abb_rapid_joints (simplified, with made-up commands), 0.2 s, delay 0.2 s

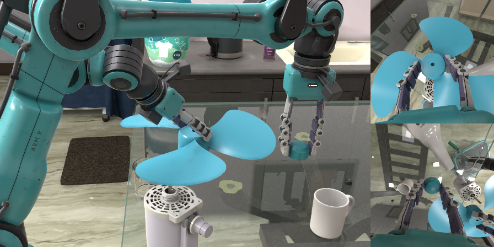R joints 18 27 95 0 90 -66, 588 -360 364, 0 0 -100, -74 67 0, 41. L joints -47 7 119 -37 61 -123, 509 -138 347, 71 0 -70, 0 -100 0, 66. Torso joints 237. Camera -105 -754 769, 62 65 -43, 73 -69 1
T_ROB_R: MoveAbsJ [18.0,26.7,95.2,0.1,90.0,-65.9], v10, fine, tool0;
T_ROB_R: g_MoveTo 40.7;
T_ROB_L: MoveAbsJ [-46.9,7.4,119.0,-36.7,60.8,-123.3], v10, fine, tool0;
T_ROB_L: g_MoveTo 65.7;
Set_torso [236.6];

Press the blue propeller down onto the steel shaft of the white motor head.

T_ROB_R: g_MoveTo 31.0;
T_ROB_L: MoveAbsJ [-48.7,7.7,120.7,-37.1,62.0,-121.9], v40, fine, tool0;
T_ROB_L: g_MoveTo 55.9;
